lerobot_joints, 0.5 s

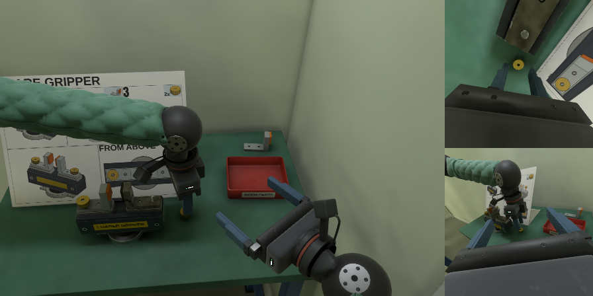R joints -21 15 11 125 90 -52 110, 552 -247 1076, 66 75 -7, 75 -66 4, 110. L joints 62 18 -95 96 61 -80 21, 651 -100 931, 1 1 -100, 87 49 2, 42. Torso joints 945. Camera 160 -253 1539, 74 10 -66, 15 -99 2
{"right_j1.pos": -20.9, "right_j2.pos": 14.6, "right_j3.pos": 11.1, "right_j4.pos": 125.0, "right_j5.pos": 90.4, "right_j6.pos": -52.4, "right_j7.pos": 110.2, "right_grip.pos": 100, "left_j1.pos": 62.4, "left_j2.pos": 18.3, "left_j3.pos": -95.0, "left_j4.pos": 95.8, "left_j5.pos": 60.8, "left_j6.pos": -80.1, "left_j7.pos": 20.6, "left_grip.pos": 38, "t1.pos": 945.1}

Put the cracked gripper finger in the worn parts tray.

{"right_j1.pos": -20.9, "right_j2.pos": 14.6, "right_j3.pos": 11.1, "right_j4.pos": 125.1, "right_j5.pos": 90.4, "right_j6.pos": -52.4, "right_j7.pos": 110.3, "right_grip.pos": 100, "left_j1.pos": 74.8, "left_j2.pos": 22.8, "left_j3.pos": -101.1, "left_j4.pos": 110.7, "left_j5.pos": 60.5, "left_j6.pos": -82.6, "left_j7.pos": -12.7, "left_grip.pos": 32, "t1.pos": 944.7}
